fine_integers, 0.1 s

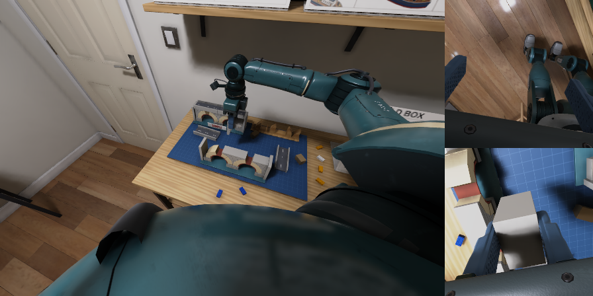R 497 -281 1013, 0 -1 -100, 69 -72 1, 40. L 300 301 1193, 0 0 -100, 0 -100 0, 110. Base. Head -26 50. Camera 98 -34 1409, 57 -28 -77, -44 -90 0
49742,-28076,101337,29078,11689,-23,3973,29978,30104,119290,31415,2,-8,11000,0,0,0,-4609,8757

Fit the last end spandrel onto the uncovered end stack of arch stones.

49326,-22179,101237,29116,11710,-25,3177,29974,30106,119271,31411,1,-7,11000,7,6,-1,-4605,8739
